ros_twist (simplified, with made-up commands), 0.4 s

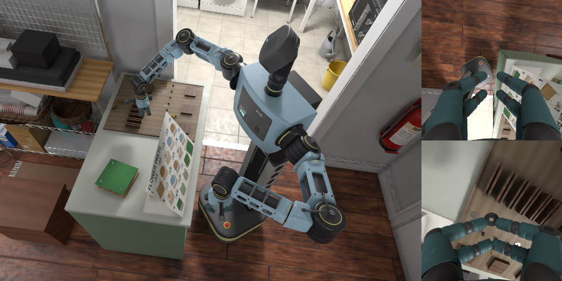R 418 -487 933, 0 0 -100, -13 -99 0, 10, tips 19 -13 109, 19 13 108, -19 6 108, -19 -6 108. L 389 217 1150, -1 0 -100, 87 -50 -1, 15, tips 18 15 131, 19 -16 131, -19 -15 131, -19 16 131. Base. Camera 676 486 2142, -34 -45 -83, -87 49 9

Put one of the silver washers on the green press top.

right_twist: {linear: {x: -0.003, y: 0.003, z: 0.003}, angular: {x: 0.00, y: 0.00, z: 0.00}}
right_gripper: {position: 0.000}
right_thumb: {thumb_x: 0.000, thumb_y: 0.000, thumb_z: 0.000}
right_index: {index_x: 0.000, index_y: 0.000, index_z: 0.000}
right_middle: {middle_x: 0.000, middle_y: 0.000, middle_z: 0.000}
right_ring: {ring_x: 0.000, ring_y: 0.000, ring_z: 0.000}
left_twist: {linear: {x: -0.003, y: 0.003, z: 0.001}, angular: {x: 0.00, y: 0.00, z: 0.00}}
left_gripper: {position: 0.015}
left_thumb: {thumb_x: 0.000, thumb_y: 0.000, thumb_z: 0.000}
left_index: {index_x: 0.000, index_y: 0.000, index_z: 0.000}
left_middle: {middle_x: 0.000, middle_y: 0.000, middle_z: 0.000}
left_ring: {ring_x: 0.000, ring_y: 0.000, ring_z: 0.000}
cmd_vel: {linear: {x: 0.050, y: 0.158}, angular: {z: 0.289}}
